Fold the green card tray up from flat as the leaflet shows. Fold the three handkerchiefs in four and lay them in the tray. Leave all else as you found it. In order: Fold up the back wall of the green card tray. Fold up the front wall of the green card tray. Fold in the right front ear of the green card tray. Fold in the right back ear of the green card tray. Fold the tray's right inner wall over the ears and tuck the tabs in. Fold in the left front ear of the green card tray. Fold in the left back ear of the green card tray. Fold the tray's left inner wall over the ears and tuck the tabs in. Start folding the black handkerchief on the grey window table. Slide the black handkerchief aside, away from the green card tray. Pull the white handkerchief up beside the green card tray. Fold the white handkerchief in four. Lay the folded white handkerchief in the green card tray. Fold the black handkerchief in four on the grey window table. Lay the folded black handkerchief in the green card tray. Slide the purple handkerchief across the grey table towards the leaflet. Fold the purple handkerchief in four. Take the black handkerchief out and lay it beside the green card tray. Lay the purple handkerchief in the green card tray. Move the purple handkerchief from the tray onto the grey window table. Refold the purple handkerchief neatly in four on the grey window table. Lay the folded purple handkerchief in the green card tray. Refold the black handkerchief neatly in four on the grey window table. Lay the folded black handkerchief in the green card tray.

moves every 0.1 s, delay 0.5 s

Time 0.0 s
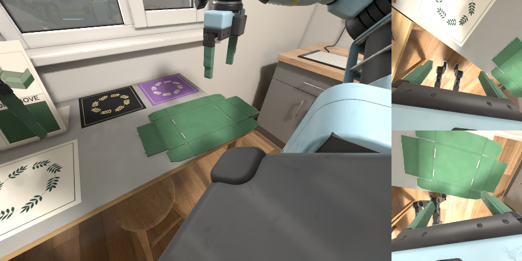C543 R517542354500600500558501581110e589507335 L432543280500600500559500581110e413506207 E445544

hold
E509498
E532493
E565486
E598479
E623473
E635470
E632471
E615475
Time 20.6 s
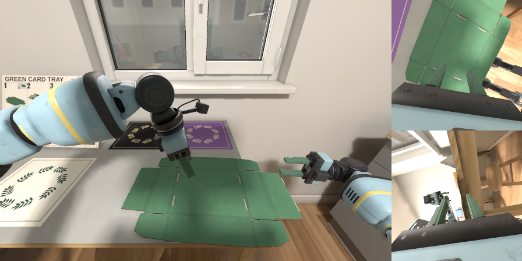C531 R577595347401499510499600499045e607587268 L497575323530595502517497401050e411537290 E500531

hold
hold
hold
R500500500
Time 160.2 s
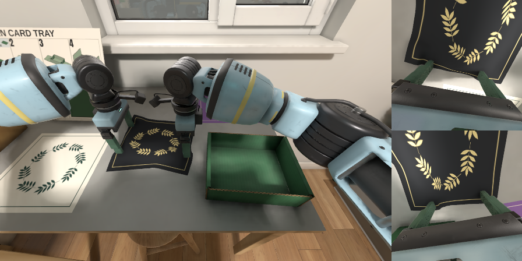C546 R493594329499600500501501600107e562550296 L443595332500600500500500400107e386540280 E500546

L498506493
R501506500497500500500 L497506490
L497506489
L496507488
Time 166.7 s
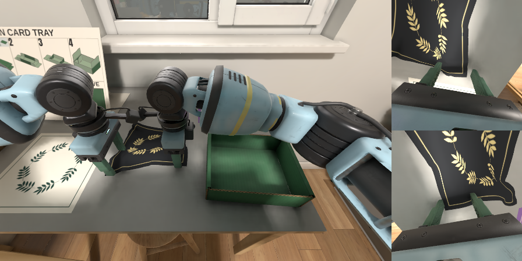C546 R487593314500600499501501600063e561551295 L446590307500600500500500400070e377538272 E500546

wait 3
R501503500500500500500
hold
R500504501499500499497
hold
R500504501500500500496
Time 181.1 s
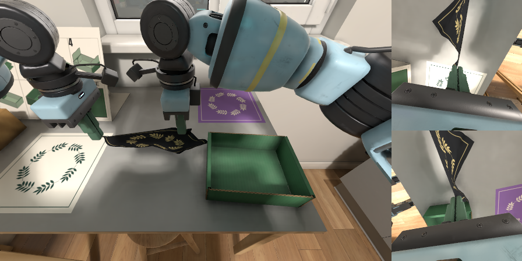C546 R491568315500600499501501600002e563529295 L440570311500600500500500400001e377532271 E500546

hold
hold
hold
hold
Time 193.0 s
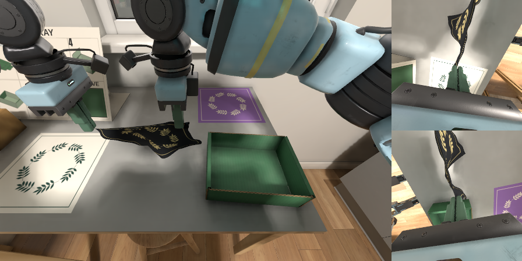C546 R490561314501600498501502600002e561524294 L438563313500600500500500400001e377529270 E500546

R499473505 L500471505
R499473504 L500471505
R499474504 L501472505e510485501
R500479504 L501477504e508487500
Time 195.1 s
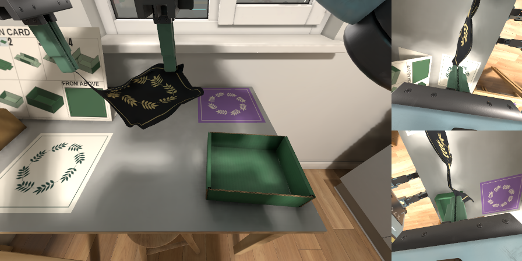C546 R488530319500600498501502600002e550506286 L442532319499600500500500400001e389510274 E500546

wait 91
R499505503 L498505503
R497511506 L497511505
R496518509 L495518509
R495522511 L493522511
R495525511e497510504 L492525511
R495525511 L492525511
R495524510 L493524510
R496524509 L494524509
R496524504 L495524505
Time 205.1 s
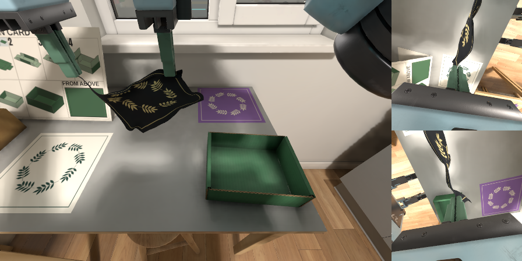C546 R487535321500600498501502600002e549508287 L441536321499600500500500400001e388513275 E500546

R497524499 L496524500e492508496
R499524493 L497524494
R500523489 L499523489
R500523487e513510504 L500523486
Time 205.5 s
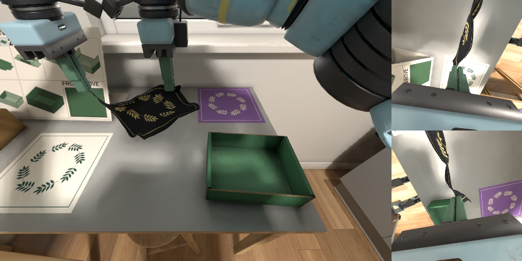C546 R485546326500600498501502600002e548513289 L438547326499600500500500400001e386519276 E500546

R500522485e512507503 L500523485
R500522483 L500522483
R499521482 L500521483
R500520482 L500520482
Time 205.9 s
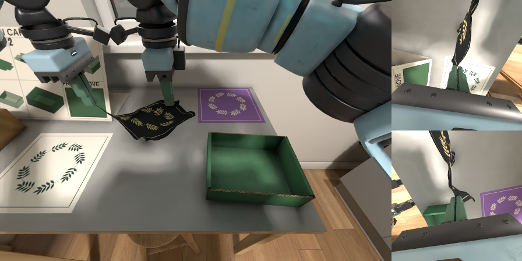C546 R484556326500600498501502600002e549519291 L436557326500600500500500400001e383523274 E500546

R500520482 L501521481
R500520482 L500521481e489506489
R500520481 L500520482
R500520480 L500520481
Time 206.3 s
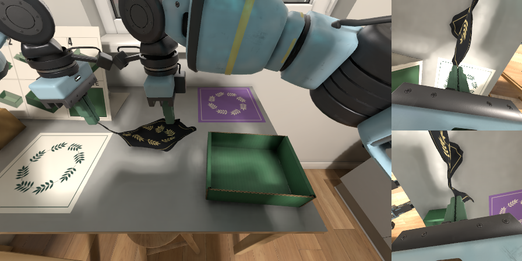C546 R484566319500600498501502600002e554523293 L436567319500600500500500400001e378528271 E500546

R500520481 L500520480
R500519480 L500519480
R500518479 L500519480
R500517479e502506501 L501518479
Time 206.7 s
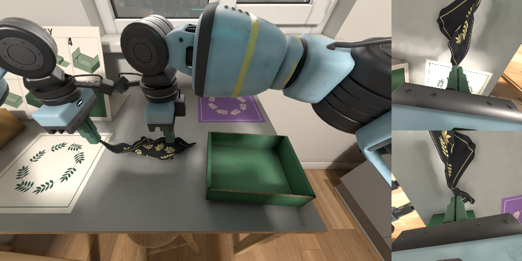C546 R483573312501600498501502600002e558527294 L436575313500600500500500400001e373532267 E500546

R500517480e501503500 L500517479
R499513483e501503500 L500513483
R499509488500499501500e500506501 L500509488
R500506494e501505501 L500506493499500500500e499502498
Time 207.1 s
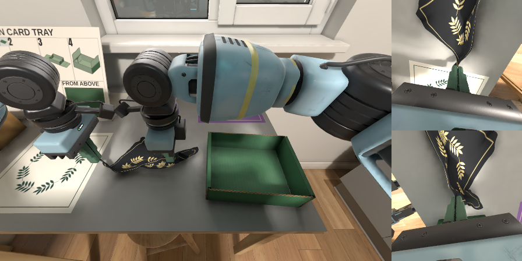C546 R484584303501600498501502600002e560532295 L436585303500600500500500400001e370535263 E500546

R501501498500500500500
hold
R500501500
hold
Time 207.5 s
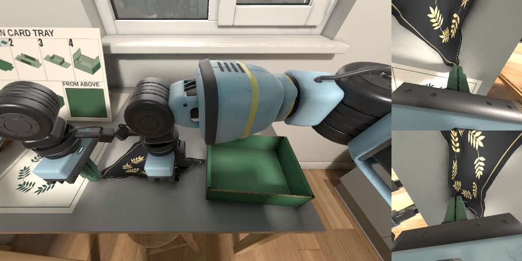C546 R483591295501600498501502600002e560534295 L436592295500600501500501400001e367539259 E500546

hold
L500500500500500500511
hold
hold
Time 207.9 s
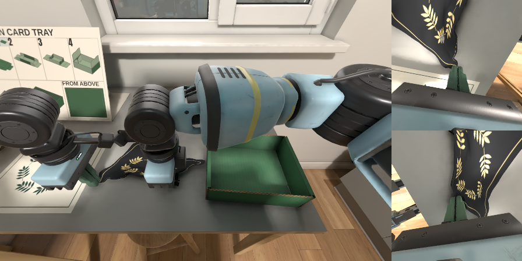C546 R484592293500600498501502600002e560535295 L436593293500600500500500400001e366538259 E500546

hold
hold
hold
L500499500500500500504
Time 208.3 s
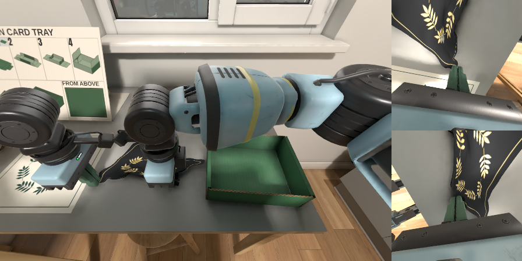C546 R483592293500600498501502600002e560535295 L436593293500600500500500400001e366538259 E500546

L500498500
L500496501500500500492
L500493502
L501490504
L503486509500500500510
L505484514
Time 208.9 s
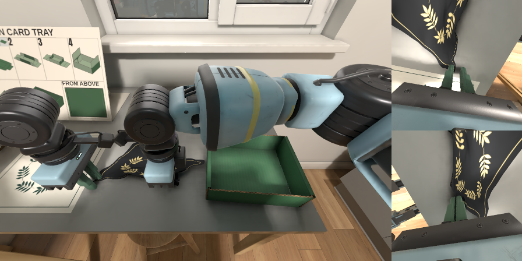C546 R483592293500600498501502600002e560535295 L436593293500600500500500400016e366538259 E500546

L508486518500500500495
L510490521500500500486
L513494524
L514497526
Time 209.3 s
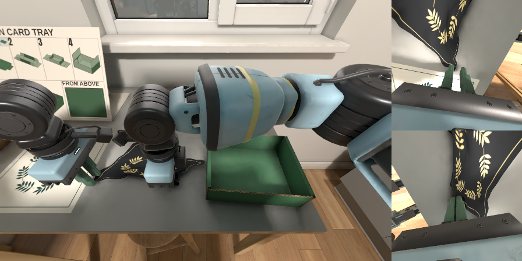C546 R483592293500600498501502600002e560535295 L436590294500600500500500400016e367537259 E500546

L515499526e518494519
L514499526501500500497e517495517
L514500525
L514502525
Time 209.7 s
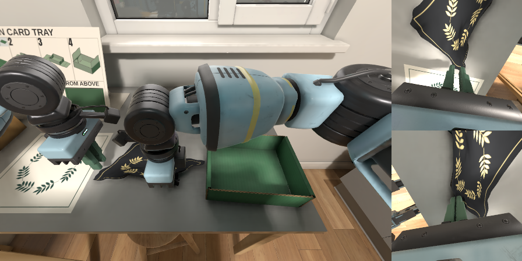C546 R483592293500600498501502600002e560535295 L440584303500600499500499400012e371535265 E500546

L513504525
L512506524500500500491
L509507519
L507506514
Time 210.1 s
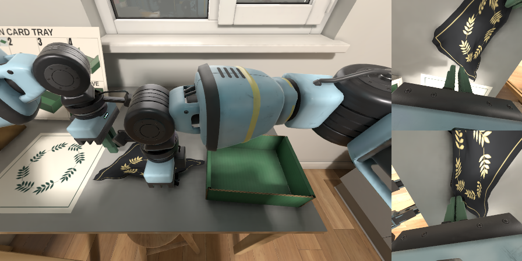C546 R483592293500600498501502600002e560535295 L446583314500600500500500400008e379533273 E500546

L503503507
hold
hold
hold
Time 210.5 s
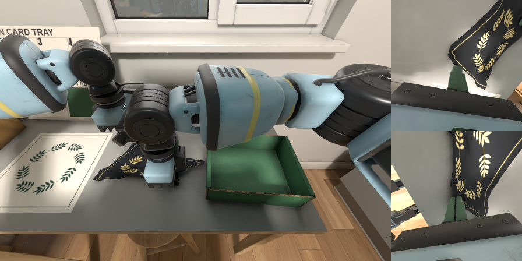C546 R483592293500600498501502600002e560535295 L452585324500600499500499400000e387534280 E500546

L503502500
L506505500
L508508499
L509510499
L509511500
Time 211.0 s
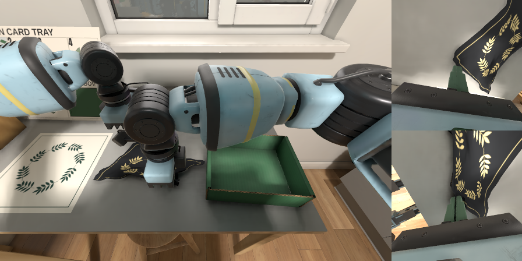C546 R483592293500600498501502600002e560535295 L453587327500600500500500400000e390535282 E500546

L509511500e505501503
L505510499
L502508499
hold
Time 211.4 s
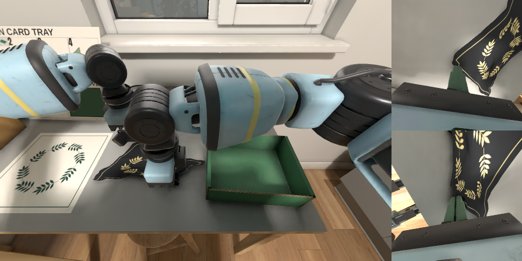C546 R483592293500600498501502600002e560535295 L455588326500600500500500400000e391536283 E500546

hold
hold
L500502500
L500503500
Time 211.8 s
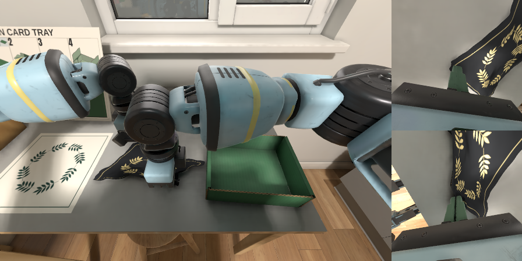C546 R483592293500600498501502600002e560535295 L459593326500600500500500400000e393538285 E500546

L500504500
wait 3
L498505502
L496505504
L493504507
L489504510
L487505512
L486505513
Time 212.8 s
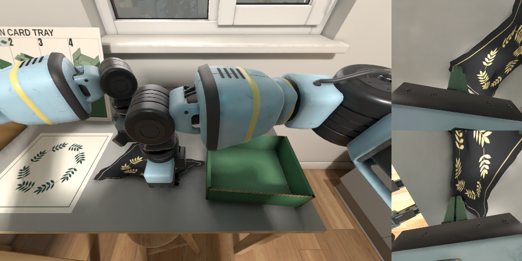C546 R483592293500600498501502600002e560535296 L459594326500600500500500400000e393538285 E500546

L486504513
L486504513
L486505513
L486505512
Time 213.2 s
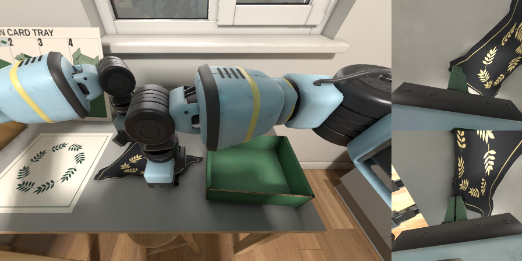C546 R483592293500600498501502600002e560535295 L457594329501600500500500400000e393538285 E500546

L486505512
L486505513
L487505512
L489505509
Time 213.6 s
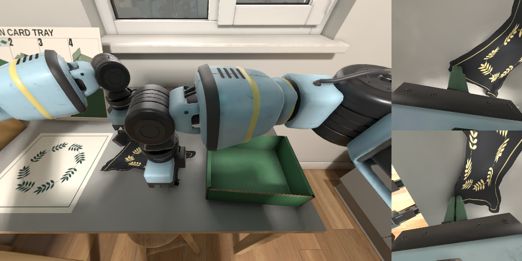C546 R483592293500600498501502600002e560535296 L452594334501600500500500400000e392539284 E500546

L492505506
hold
hold
hold
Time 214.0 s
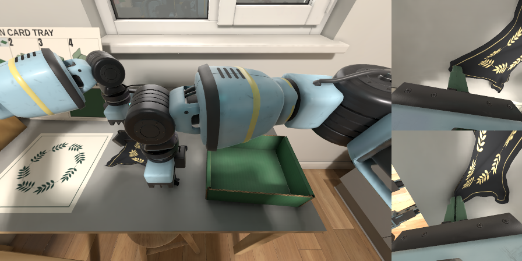C546 R483592293500600498501502600002e560535296 L447594339501600499500499400000e392539284 E500546

hold
hold
hold
hold
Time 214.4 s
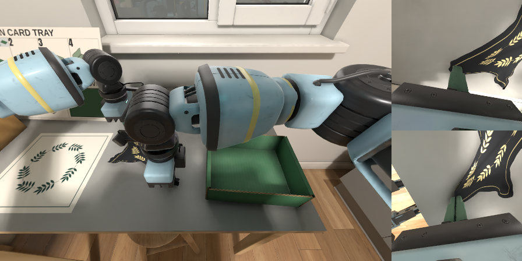C546 R483592293500600498501502600002e560535296 L444594342501600499500499400000e392540284 E500546

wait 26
R503501503500498500500 L496505499
R506501506500497500500 L493505496
R510500510500495500500 L490505492
R512500513500494499500 L489505489
R512500515500493499500 L489505487
R511500515500493500500 L490505486
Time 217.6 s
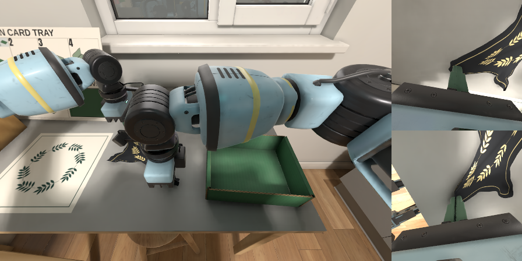C546 R483592293500600498501502600002e560535296 L444594342501600500500500400000e392540284 E500546

R511500516500493500500 L491505485
R510501516500493500500 L492505485
R509500517500493500500 L493505485
R508500517500493499500 L493505484
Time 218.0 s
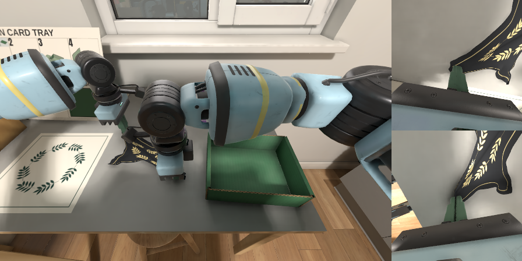C546 R488592298501600498493502600002e564535296 L441594338500600500500500400000e388540282 E500546

R508500517500493499500 L494505483
R507500517500493500500 L495505483
R506500518500493500500 L496505483e491499491
R505501518500493500500 L497505483e492498492
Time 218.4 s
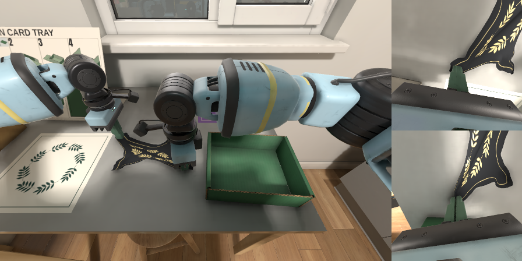C546 R492592305500600498482502598002e568536295 L438594332500600500500500400000e383540278 E500546

R504501518500493499500 L498505483
R503501518500493499500 L500505483
R501499519501492500500 L501505482
R501500518501493500500e496497500 L501505482
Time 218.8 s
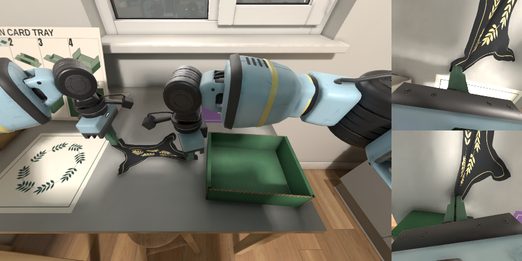C546 R496592312501600498472502596002e570537295 L436594326500600501500501400000e379540274 E500546

R500500518500493500500 L503505483
R499500518500493500500 L504506483
R498501518500493499500 L505506483
R497501518500493499500 L506506482
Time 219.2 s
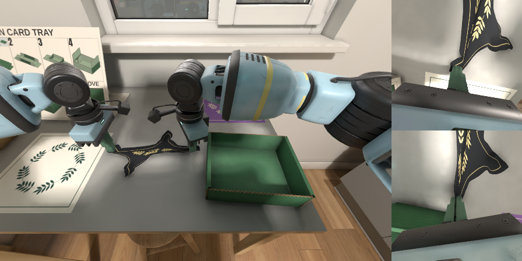C546 R497592320501600498461502592002e569537295 L436594319500600501500501400000e376539271 E500546

R496500517500493500500 L507506483
R495500517501493500500 L508506484
R494500517501493499500 L509506484
R494500516500493499500 L509506484
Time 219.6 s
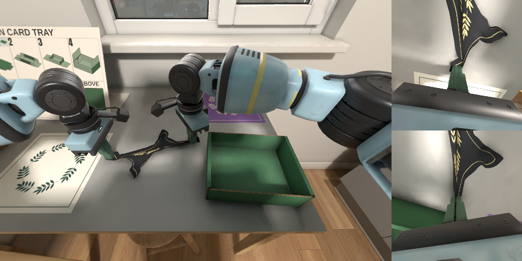C546 R497592327501600498452502588002e566537296 L437594313500600501500501400000e374540268 E500546

R495500513500494500500 L508506487
R496500509501496500500 L507506490
R498500505
L501506496
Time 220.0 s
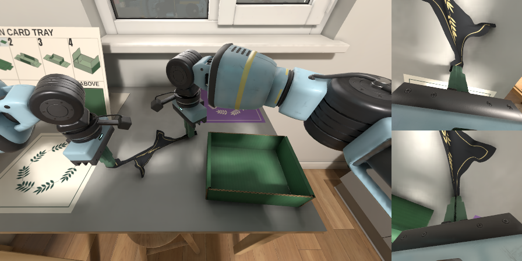C546 R495592334501600498444502583002e561538296 L440594307500600501500501400000e373540268 E500546

hold
hold
R499500500500500500510
R497500499
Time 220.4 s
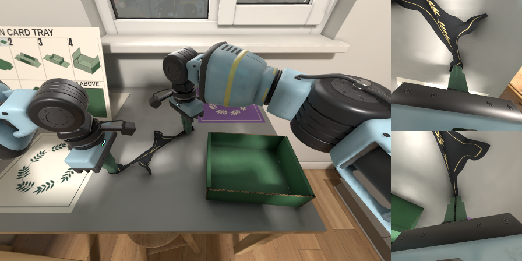C546 R492592339501600498436502577002e554538295 L444594302500600501500501400000e374540269 E500546

hold
R498499499500500500504
R499498500
R500496500500500500492
R502493501 L500505498499500496500
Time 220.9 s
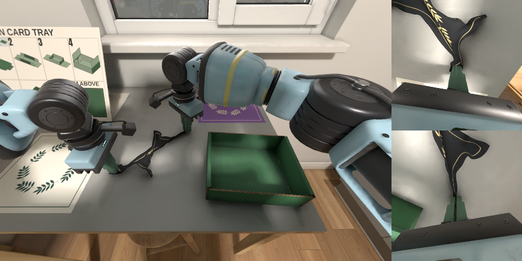C546 R492592339501600499436502577009e554538295 L444594302500600501500501400000e374540269 E500546

R503490501500501500508 L500505498499500491500e489502487
R500486497 L500505498499500489500
R496484493500502501500 L499505498500500488500
R492486488499507504500e507492500 L499504499500500488500
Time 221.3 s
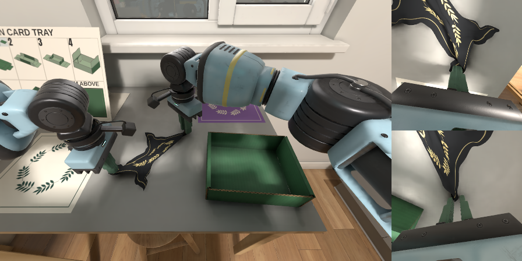C546 R491592339501600498436502577016e553538295 L444594302500600501500501400000e374540269 E500546

R490490485499511506497e510495501 L499505499499500489500
R488494483499512507500e511498501 L499505499499500489500
R486497482498512507497 L499504499499500488500
R486498481498512507500 L499504499500500488500
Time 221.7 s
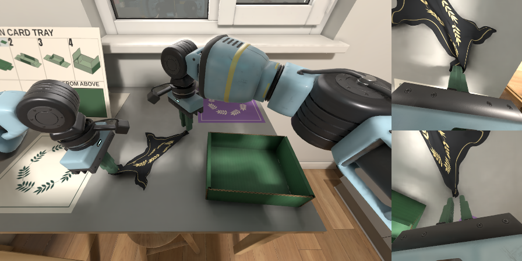C546 R492587339501600499437502577016e554536295 L444594302510599501500501400000e370540265 E500546

R486498481498512507500 L499504499500500489500
R486498481498512507500
R485499480498512507500 L499505499499500498500
R486500479498512507500
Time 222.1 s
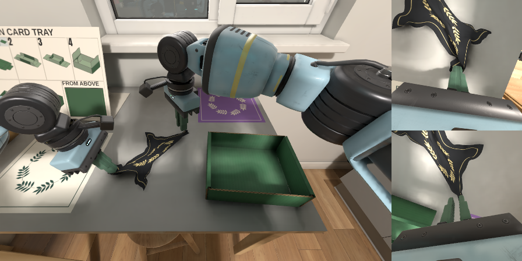C546 R488582332493600498448498585013e558534295 L444593302527596500500501400000e365543258 E500546

R486502477497512508497e510503500
R486505476496511508500
R487506475496510507492
R486507473496510508500
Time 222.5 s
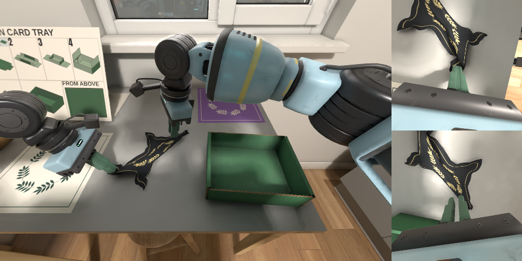C546 R483581325484599498462496593010e562535296 L444593302540592501500501400000e362544252 E500546

R486507474497511508500
R489507480497509506500
R492505485497506504500
R496503492
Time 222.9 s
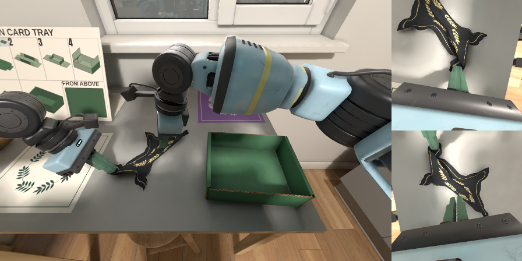C546 R476582314472596498482497598005e565537296 L444593302541591500500501400000e362544252 E500546

hold
R500500500500500500500
hold
hold
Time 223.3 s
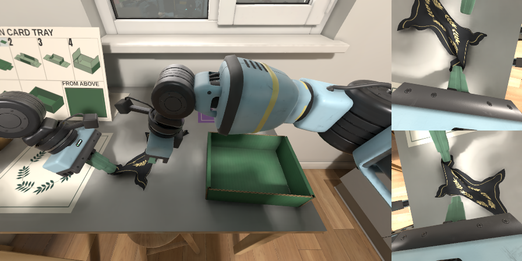C546 R471585303462592498498501600000e568541296 L444593302541591500500501400000e362544252 E500546

R497502498
R494504494
R491506489
R490507487e492499500
R490508487
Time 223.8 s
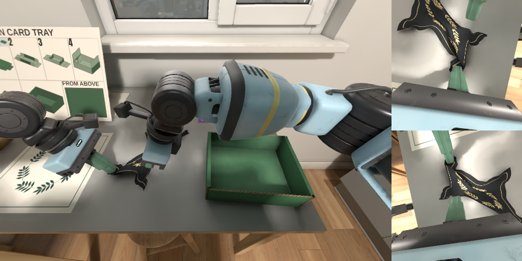C546 R470585301460592498500502600000e568542296 L444593302541591500500501400000e362544252 E500546

R491509489
R494511493
R497509497
R499505500
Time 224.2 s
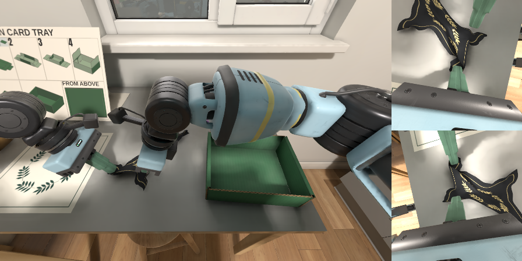C546 R467587298460592498500502600000e566543296 L444593302541591500500501400000e362545252 E500546

R500502500
hold
hold
R500501501
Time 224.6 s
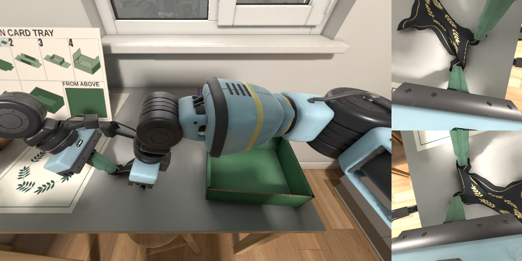C546 R464592294460592498500502600000e563544296 L444593302541591500500501400000e362545252 E500546

R500503501 L500506499
R500506500
R500508500
hold
L499507499
hold
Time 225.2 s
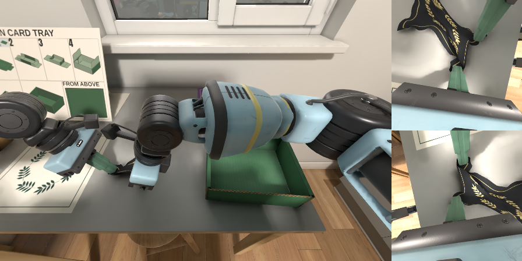C546 R464592294460592498500502600000e563545296 L444593302541591500500501400000e362545252 E500546

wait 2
R502507500 L499507499499500501500
R504507501499500498500 L498506498499500502500
R508507501499500496500 L496507497499500503500
R511507502500500495500 L495506496499500504500
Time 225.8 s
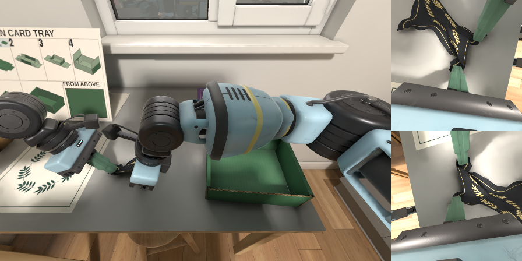C546 R464593294459591499500502600000e563545296 L444593302541591501500501400000e362545252 E500546

R512507502500500495500 L494506496499500505500
R512507502499500495500 L494507496499500505500
R512507502499500495500 L494506496499500504500
R512507502500500495500 L494506496498500504500
R513507502500500495500 L494507496499500504500
